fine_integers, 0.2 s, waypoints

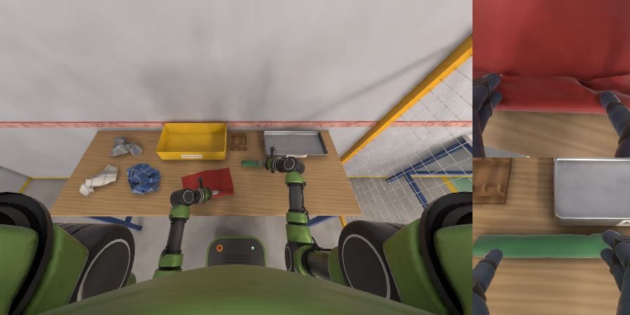R 569 -182 100, 64 -1 -77, 7 -99 7, 118, tips 0 -68 146, 12 67 147, -12 67 147. L 390 169 40, 36 10 -93, 16 -99 -4, 117, tips 0 68 145, 12 -67 147, -12 -67 146. Base. Head 0 58. Camera 101 0 881, 53 0 -85, 0 -100 0
56896,-18197,9986,29104,1426,10573,11777,0,-6803,14568,1151,6686,14683,-1152,6682,14674,39001,16880,4014,-30100,-2333,-5703,11721,0,6760,14499,1151,-6665,14701,-1152,-6676,14648,0,0,0,-8,10136

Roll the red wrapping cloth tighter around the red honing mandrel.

56915,-18203,9978,29103,1425,10574,11768,0,-6790,14628,1151,6728,14610,-1151,6729,14693,38407,16772,3958,-30108,-2226,-5695,11732,0,6755,14495,1152,-6576,14706,-1151,-6654,14664,3,1,0,-15,10134
